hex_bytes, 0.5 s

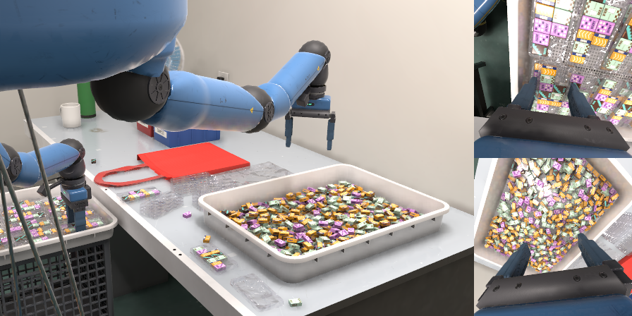R 192 413 1356, 0 100 0, -98 0 20, 94. L -453 698 1443, 0 100 0, -55 0 83, 61. Camera 1410, 0 32 95, 100 -2 0

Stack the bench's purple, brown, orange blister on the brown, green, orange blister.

8008008008008008000007FD80279E80080080030C
